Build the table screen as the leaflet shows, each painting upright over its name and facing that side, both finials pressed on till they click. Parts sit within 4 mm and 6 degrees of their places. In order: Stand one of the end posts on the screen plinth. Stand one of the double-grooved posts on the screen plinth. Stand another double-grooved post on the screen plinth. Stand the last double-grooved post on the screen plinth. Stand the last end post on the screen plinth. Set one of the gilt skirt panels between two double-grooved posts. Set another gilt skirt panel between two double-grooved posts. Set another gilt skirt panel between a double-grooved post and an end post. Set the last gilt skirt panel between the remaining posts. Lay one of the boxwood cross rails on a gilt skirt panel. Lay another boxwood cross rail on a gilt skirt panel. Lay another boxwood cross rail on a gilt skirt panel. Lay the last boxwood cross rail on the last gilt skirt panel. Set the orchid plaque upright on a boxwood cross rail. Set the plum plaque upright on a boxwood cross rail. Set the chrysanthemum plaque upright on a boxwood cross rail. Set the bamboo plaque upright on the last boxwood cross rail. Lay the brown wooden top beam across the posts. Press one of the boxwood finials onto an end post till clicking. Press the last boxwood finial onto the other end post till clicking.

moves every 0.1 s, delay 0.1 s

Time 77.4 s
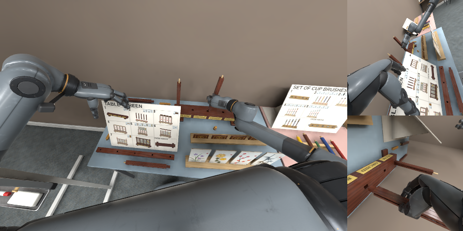C555 R561630374510545589401502510015t517530623i525563624m506562625r486542556e618580255 L438587320500600500414500449096t517513622i529394623m506393625r487460567e378576239 E488555

R499508501
R500505500
hold
hold
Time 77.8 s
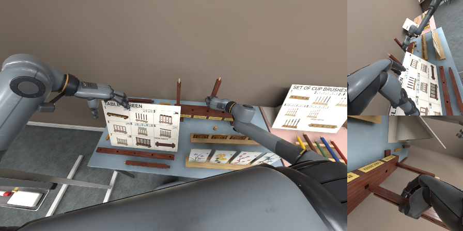C555 R560633375505541591400503505015t517530623i525563624m506562625r486542556e615585255 L438587320500600500414500449096t517513622i529394623m506393625r487460567e378576239 E488555

hold
R500500499
R501500498
R501501498501500500500
R500503498
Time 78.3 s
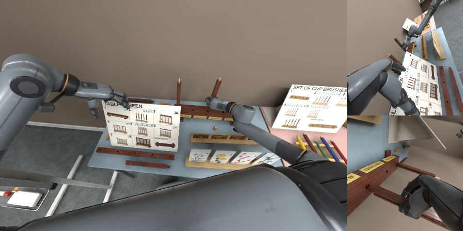C555 R561634374505541591400503505015t517530623i525563624m506562625r486542556e615585254 L438587320500600500414500449096t517513622i529394623m506393625r487460567e378576239 E488555

R500504499
R500504499
R500505500
R500505500
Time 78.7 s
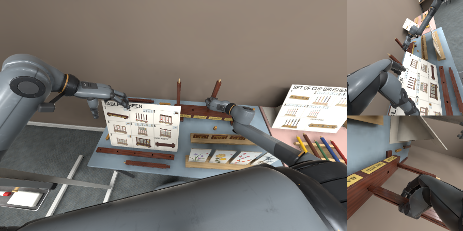C555 R561636374505541591400503505015t517530623i525563624m506562625r486542556e614587253 L438587320500600500414500449096t517513622i529394623m506393625r487460567e378576239 E488555

R500506499
R500499500
hold
R501500501
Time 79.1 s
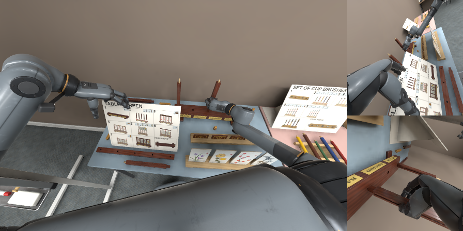C555 R561635374505541591400503505015t516530623i525563624m506562625r486542556e614587253 L438587320500600500414500449096t517513622i529394623m506393625r487460567e378576239 E488555

hold
hold
hold
hold
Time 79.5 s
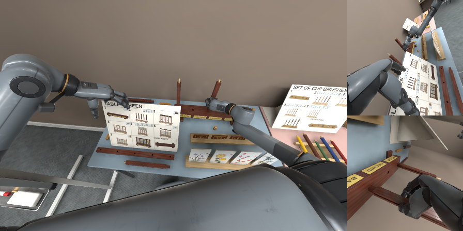C555 R561636374505541591400503505015t517530623i525563624m506562625r486542556e614587253 L438587320500600500414500449096t517513622i529394623m506393625r487460567e378576239 E488555

R500498500
R500497500
Rt505532486m500481490r500501500
hold
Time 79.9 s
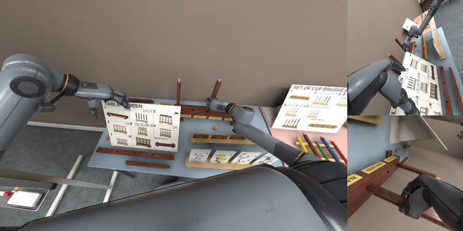C555 R561635374505541591400503505015t517530623i525563624m506562625r486542556e614586253 L438587320500600500414500449096t517513622i529394623m506393625r487460567e378576239 E488555

hold
R500499500
hold
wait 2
R499500500500500499500
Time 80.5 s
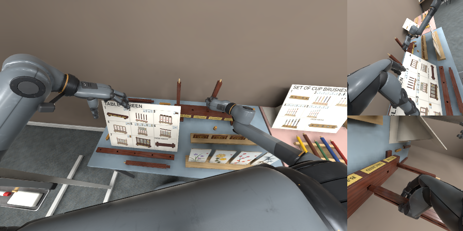C555 R561635374505541591400503505015t517530623i525563624m506561624r486543556e614586253 L438587320500600500414500449096t517513622i529394623m506393625r487460567e378576239 E488555

R499501500500500498500
R500502500
R500503500500500499500
R500504500
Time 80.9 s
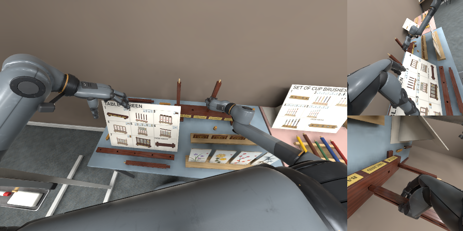C555 R560636374506541591400505505015t517530623i525563624m506561624r486543556e614586254 L438587320500600500414500449096t517513622i529394623m506393625r487460567e378576239 E488555

R500504500
R500505500
R500505500
R500504500
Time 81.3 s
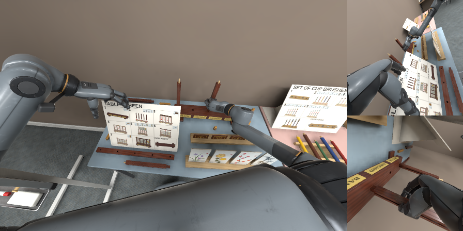C555 R560638374506541591400505505015t517530623i525563624m506561624r486543556e613588254 L438587320500600500414500449096t517513622i529394623m506393625r487460567e378576239 E488555

R500504499
R500505499
R500505500
R500504500
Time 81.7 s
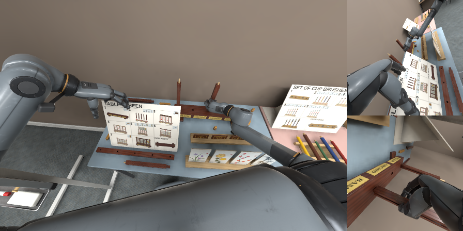C555 R560640374506541591400505505015t517530623i525563624m506561624r486543556e612589254 L438587320500600500414500449096t517513622i529394623m506393625r487460567e378576239 E488555

R500503500
hold
R500500500
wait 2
Rt501517495i499492498m500490496 L502500507499499498500
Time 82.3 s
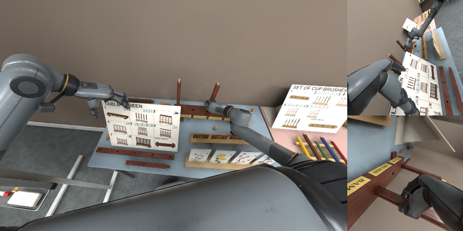C555 R561641374506541591400505505015t517530623i525563624m506561624r486543556e612590254 L438587320500600500414500449096t517513622i529394623m506393625r487460567e378576239 E488555

R500500499t499500500i500499500m500499500 L506500514498498495500
Rt500499500i500501500m500501500 L513500524497497494500
Rt500499500i500502500m500502500 L519502531498495493500
Rt500499500i500502500 L527503535500494494500
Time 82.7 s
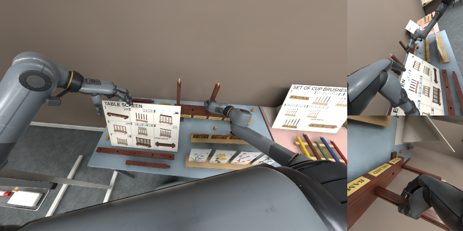C555 R561641374506541591400505505019t517527624i525564624m506563625r486543556e612590254 L442587328507600497416504446096t517513622i529394623m506393625r487460567e381578248 E488555

Rt500498500i500503500m500502500 L533504536502494496500
R500499496t500492499i501508500m500510499r500498504 L535505537503493496500
R499497491t500493500r500497506 L535506537503491494500
R498491485t500495500m500507500r500498507 L535505536502488492500
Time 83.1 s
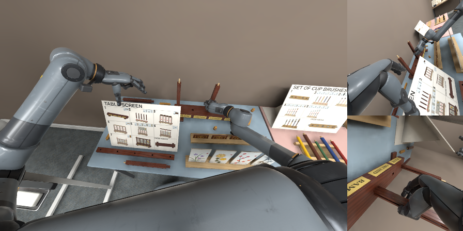C555 R560641372506541591400505505030t517523623i526570624m506569624r487542558e612589252 L456589344515599499422511438096t517513622i529394623m506393625r487460567e389581262 E488555

R498484481r500499506 L534505536502485490500
R498474481r500500504 L534506536502483488500
R499463484r500500503 L534506536500483486500
R499455488 L532506533499485486500
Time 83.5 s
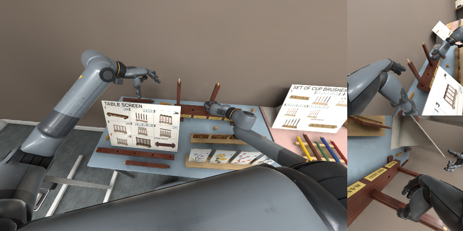C555 R560634366506541591400505505037t517520624i526573624m506573625r487540565e616585247 L470591359528596505438522425096t517513622i529394623m506393625r487460567e397585269 E488555

R497454490500500499500 L529507529498486488500
R490463486 L521505521498489490500
R483476480499499499500 L513503513498493493500
R476492474498498498500 L506502506
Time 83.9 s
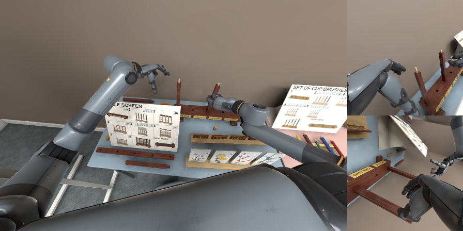C555 R556614359507541591400506504037t517520624i526573624m506573625r487540566e623567243 L483594372545589508460528413096t517513622i529394623m506393625r487460567e410591275 E488555

R470507470496497499500
R467517469494497501500
R466523469492496503500
R466525470489495505500
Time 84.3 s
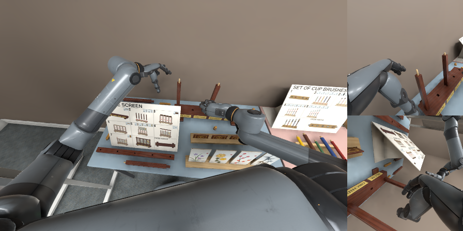C555 R545617347504547588400507501037t517520624i526573624m506573625r487540566e623567243 L485594373546588508462528412096t517513622i529394623m506393625r487460567e410591276 E488555

R466525470488495506500
R467526470487495506500
R466526470487494506500
R465525471487492504500
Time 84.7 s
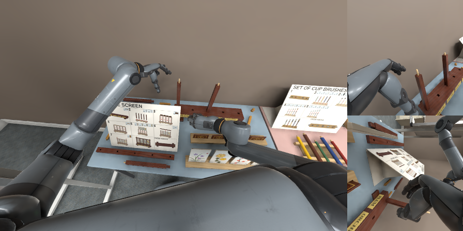C555 R528630332492563577400497492037t517520624i526573624m506573625r487540566e622572249 L484594373546589509462528412096t517513622i529394623m506393625r487460567e410591276 E488555

R463522473487490502500
R461519475487487497500e494499550
R459516477487483493500e489499559
R458514479487480490500e480503563
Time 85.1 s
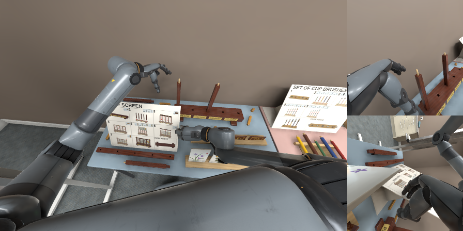C555 R510640319482576562403495477037t517520624i526573624m506573625r487540566e618574268 L484594373546589509462528412096t517513622i529394623m506393625r487460567e410591276 E488555

R457512479487479488500e472507563
R456512478487478488500e462507564
R455512477487477488500e453509561
R458512478488476487500e446507556
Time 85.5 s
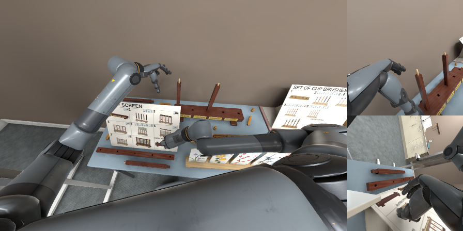C555 R491646309480589541415504448037t517520624i526573624m506573625r487540566e602579294 L484594373546589509462528412096t517513622i529394623m506393625r487460567e410591276 E488555

R462513480489476488500
R469514481490475489500
R475514482491474489500
R478515483492474489500
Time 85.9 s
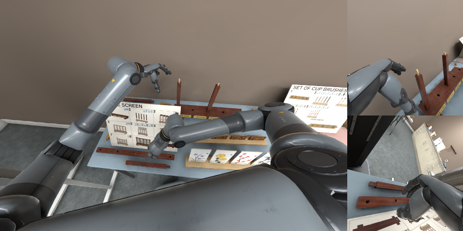C555 R478652300485596522437508423037t517520624i526573624m506573625r487540566e583580309 L485594373546589509462528412096t517513622i529394623m506393625r487460567e410591275 E488555

R479515484492474489500
R481514485493476490500
R484513485494479492500
R488510489495484494500
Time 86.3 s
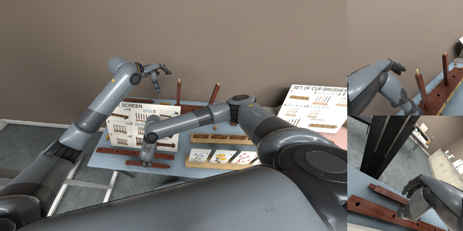C555 R468660292496600505477504403037t517520624i526573624m506573625r487540566e553582316 L485594373546589508462528412096t517513622i529394623m506393625r487460567e411591275 E488555

R492506493497490496500
R496503496499495498500
hold
hold
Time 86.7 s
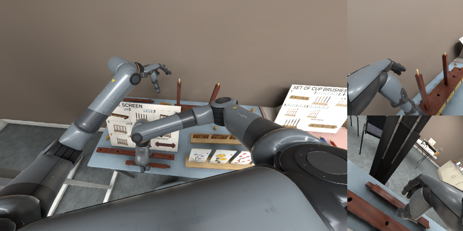C555 R466663289501600501491501400037t517520624i526573624m506573625r487540566e545583315 L484594373546588509462528412096t517513622i529394623m506393625r487460567e410591276 E488555

hold
R501504499
R501508498
R501514498499500500500
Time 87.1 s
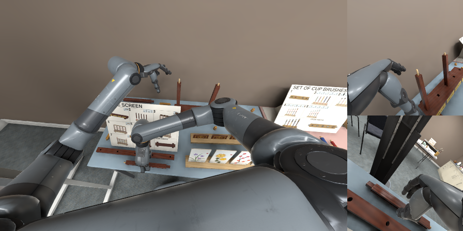C555 R466664288501600501491501400037t517520624i526573624m506573625r487540566e545584315 L484594373546588509462528412096t517513622i529394623m506393625r487460567e410591276 E488555

R501518498
R501518498
R500515499500500501500t500503500i500498500m500497500
R500510499t500505500i500496500m500495500
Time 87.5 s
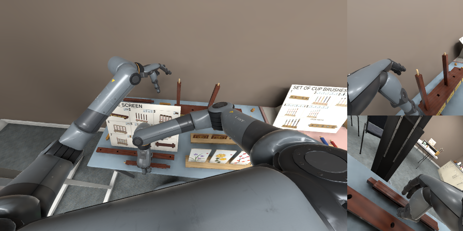C555 R466672287501600500491500400036t517520624i526573624m506573625r487540566e544587312 L484594373546588508462528412096t517513622i529394623m506393625r487460567e410591275 E488555

R500506500t500505500i500496500m500495500
R500503500t500504500i500496500m500495500
Rt500504500i500496500m500495500
Rt500504500i500496500m500495500
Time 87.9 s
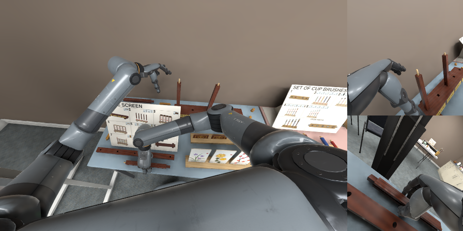C555 R466674287501600500491500400025t517526624i525568625m506566625r487540566e544588312 L484594373546588509462528412096t517513622i529394623m506393625r487460567e410591276 E488555

Rt500504500i500496500m500495500
Rt500504500i500496500m500495500
Rt500499500i500496500m500500499
Ri500495500m500500499
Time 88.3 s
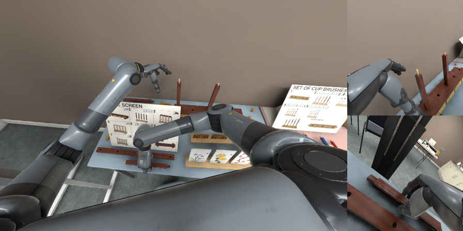C555 R466674287501600500491500400019t517528624i525563625m506563625r487540566e544588312 L484594373546588509462528412096t517513622i529394623m506393625r487460567e410591276 E488555

Rt500507498i500498499m500496498
R500497500t502522493i499493497m500489496r500500498
R500492500t503534487i499487495m500484494r500500497
R500484500t504535485i499484494m500483492
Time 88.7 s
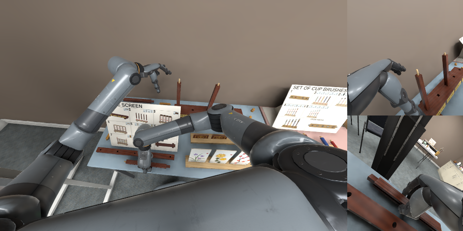C555 R466672287501600500491500400015t517530623i525562624m506562624r487540565e544588312 L484594373546588508462528412096t517513622i529394623m506393625r487460567e410591275 E488555

R500479500t504533486r500500497
R500479499m500482491r500500497
R500484499
R500492500r500500497
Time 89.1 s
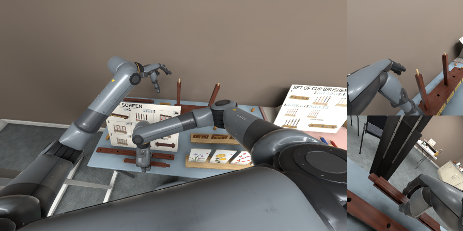C555 R466665287500600500491500400015t517531623i525562624m506562625r487540562e546585314 L484594373546588509462528412096t517513622i529394623m506393625r487460567e410591275 E488555

R500497500
hold
Rr500501498
hold
Re503510494
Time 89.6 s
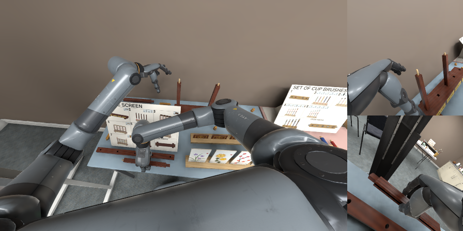C555 R466663287501600500491500400015t517531623i525562624m506562625r487541559e547584315 L484594373546588508462528412096t517513622i529394623m506393625r487460567e410591275 E488555

R499500500r500501498e506521486
Re506526481
Re505526479
Re504526477
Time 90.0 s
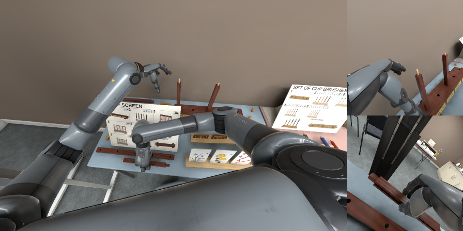C555 R466663287501600500491500400015t517531623i525562624m506562625r486542556e549595307 L484594373546588508462528412096t517513622i529394623m506393625r487460567e410591275 E488555

Re502520481
hold
hold
hold
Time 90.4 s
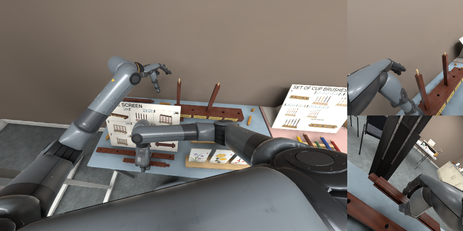C555 R466663287501600500491500400015t517531623i525562624m506562625r486542556e550599302 L484594373546588508462528412096t517513622i529394623m506393625r487460567e410591276 E488555

R503494503500501500500
R507488506499502501500
R513477511498503502500
R519466515497503502500
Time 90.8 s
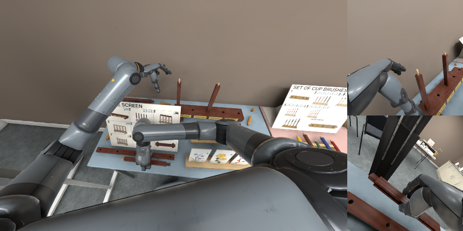C555 R468659289500600499489499401015t517531623i525562624m506562625r486542556e555598304 L485594373546588509462528412096t517513622i529394623m506393625r487460567e411591276 E488555

R523459518497504502500
R525456520496504502500
R526455520495504502500
R526454520495504502500
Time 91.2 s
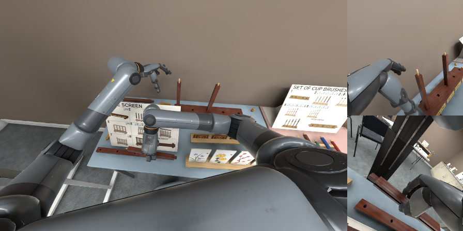C555 R477643296496600495483494402015t517531623i525562624m506562625r486542556e564594306 L484594373546588508462528412096t517513622i529394623m506393625r487460567e410591276 E488555

R525454520496505502500
R525455521496505503500
R527458521497505504500
R529462522499507505500
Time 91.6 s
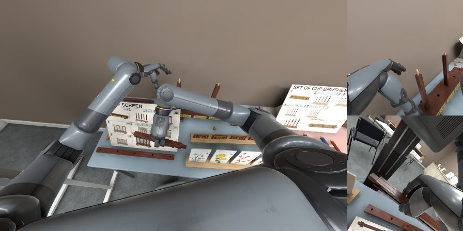C555 R489621307490599489476487404015t517531623i525562624m506562625r486542556e579586307 L484594373546588508462528412096t517513622i529394623m506393625r487460567e410591276 E488555

R532473525503510507500
R536484527507513510500
R540494529511516513500
R542501531514518515500t505531487m500481490r500501500
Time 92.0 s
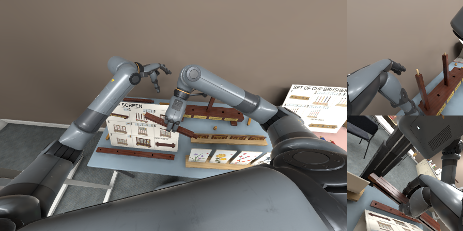C555 R502611317478598497464489408015t517531623i525562624m506562625r486542556e593581301 L485594373546588508462528412096t517513622i529394623m506393625r487460567e411591275 E488555

R543504532516518516500
R542505532517519516500
R540506531517519515500
R538507532517519515500
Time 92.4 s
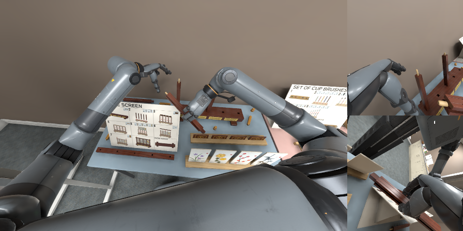C555 R519612332459587528440497420015t518531623i525562624m506561624r486543556e612578279 L484594373546588508462528412096t517513622i529394623m506393625r487460567e410591276 E488555

R533508532517520514500
R529510533517520512500
R522512533518521510500
R516514533519522508500
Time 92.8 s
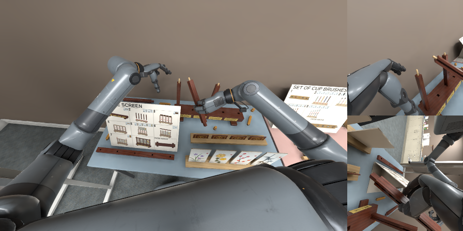C555 R535614348456566561420501440014t518531623i525562624m506561624r486543556e615584258 L484594373546588508462528412096t517513622i529394623m506393625r487460567e410591276 E488555

R513514533519522508500
R510514533519522508500
R503515531520521507500
R495517529521520506500
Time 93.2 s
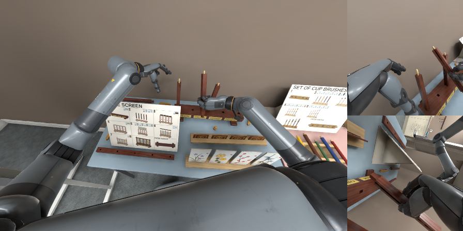C555 R543621365477536590403503475014t518531623i525562624m506561624r486543556e605598246 L484594373546589508462528412096t517513622i529394623m506393625r487460567e410591276 E488555

R484518525522517503500
R475518519521514501500
R474519514517511500500e483512512
R479520509511507499500e506495524
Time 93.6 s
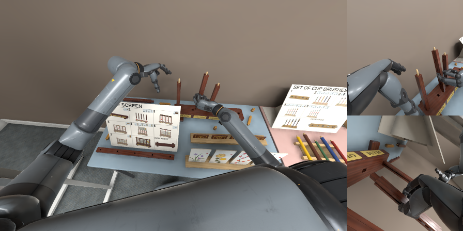C555 R537628376500505600400503500014t518531623i525563624m506561624r486543556e594608248 L484594373546589509462528412096t517513622i529394623m506393625r487460567e410591276 E488555

R487516503506503499500t502532487e514489524
R494511500e510492515
Re504496507
R497501499
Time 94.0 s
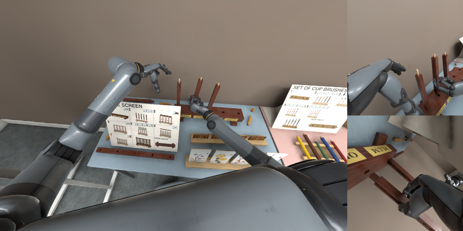C555 R534634377505496600400504505014t518531623i525562624m506561624r486543556e598604254 L484594373546589508462528412096t517513622i529394623m506393625r487460567e410591275 E488555

hold
hold
hold
hold
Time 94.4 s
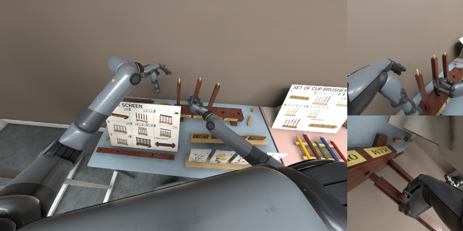C555 R533634377504497600400504504015t517531623i525562624m506561624r486543556e598605255 L484594373546588509462528412096t517513622i529394623m506393625r487460567e410591275 E488555

R499500500499501500500
R499500500498501499500
R499500499498501498500
R501501499498502498500
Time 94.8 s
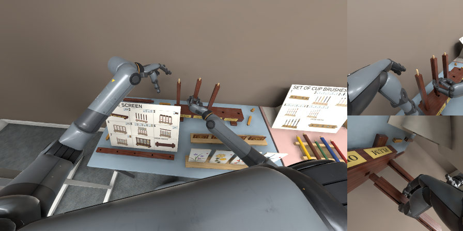C555 R533634377505498600400505505015t517531623i525562624m506561624r486543556e594608251 L484594373546589508462528412096t517513622i529394623m506393625r487460567e410591275 E488555

hold
hold
hold
hold
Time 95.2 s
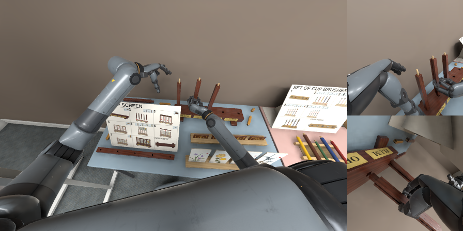C555 R533634377507500600400507507014t517531623i525562624m506561624r486543556e585613246 L484594373546588508462528412096t517513622i529394623m506393625r487460567e410591276 E488555

R501500500500501499500
R501500500499501499500e492504496
R501502499e497502498
R501503499e499501500
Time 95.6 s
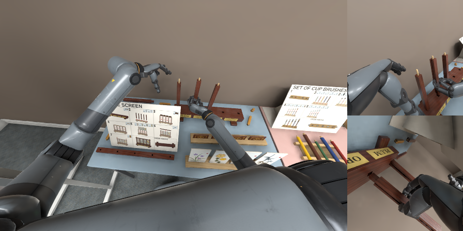C555 R534635377508501600401508507015t517531623i525562624m506561624r486543556e583614245 L485594373546588508462528412096t517513622i529394623m506393625r487460567e410591276 E488555

R501504500e501499501
R500504500e504498503
R500505500e506497504
R500500500e498501499 L500500500
